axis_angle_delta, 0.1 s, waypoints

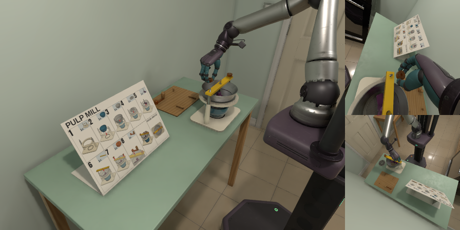R 494 84 259, -2 0 -100, 15 99 0, 20, tips 14 29 124, 24 64 125, 6 64 125, -10 43 55, -22 42 51. Base. Camera -158 860 719, 64 -53 -56, -64 -77 1

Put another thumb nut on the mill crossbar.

position: -1.4 0.5 -1.9; rotation: -0.01 0.10 0.99 5.5; gripper: 0.6; thumb: 0.3 2.4 -0.9; index: -0.2 -1.3 -0.4; middle: 0.0 -1.1 -0.4; ring: 0.0 0.0 0.0; little: 0.0 0.0 0.0
base: 0.0 0.0 0.0
